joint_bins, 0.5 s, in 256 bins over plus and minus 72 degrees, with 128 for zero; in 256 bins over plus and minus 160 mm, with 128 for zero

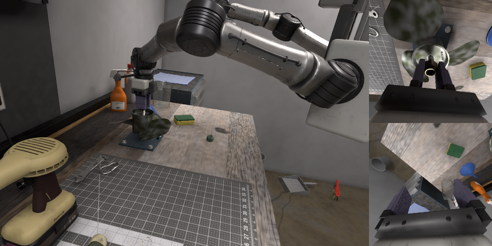R joints 116 -1 -102 49 -63 98 -131, 612 22 379, 0 0 -100, 0 100 0, 94. L joints -60 129 38 80 115 -68 -135, 570 464 158, 0 0 -100, 50 -86 0, 26. Torso joints 380. Camera -118 933 438, 64 -66 -38, -69 -72 9

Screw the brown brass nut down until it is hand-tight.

128 128 128 128 128 128 128 255 128 128 128 128 128 128 127 112 128
